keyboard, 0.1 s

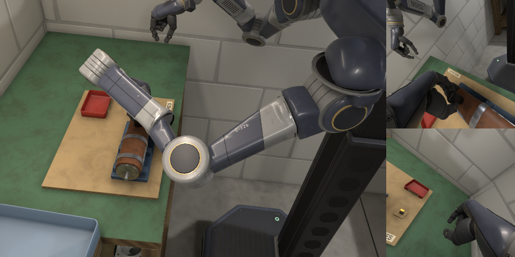R -55 629 1058, -5 100 1, -99 -5 14, 6, tips 15 32 125, 16 62 125, 6 44 75, -10 40 66, -21 39 59. L -103 696 763, -1 100 0, -50 -1 -87, 22, tips 14 -27 124, 23 -65 125, 6 -64 125, -10 -40 64, -21 -40 58. Base. Camera 1685, 5 70 71, 100 -8 0

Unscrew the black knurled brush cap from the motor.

R> s1 L> r1 s1 q12 x16 thumb 1 -1 0 index 0 2 0 middle 0 1 0 ring 0 0 -2
